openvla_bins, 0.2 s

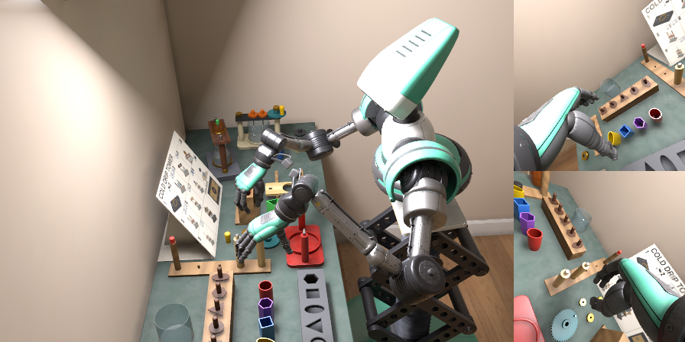R -15 110 1731, 8 83 55, -85 35 -40, 26, tips 14 26 124, 24 67 126, 6 67 126, -10 40 66, -21 39 60. L 22 201 1375, 8 84 54, 100 -6 -4, 96, tips 15 12 123, 21 -106 124, 4 -106 125, -12 -107 122, -28 -104 102. Base. Camera 1226, -8 -84 -54

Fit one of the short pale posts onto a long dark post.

137 153 105 129 119 122 69 128 128 128 128 128 128 128 128 128 128 128 128 128 128 128 128 128 128 128 128 128 255 128 128 128 128 128 128 128 128 128 128 128 128 128 128 128 128 128 128
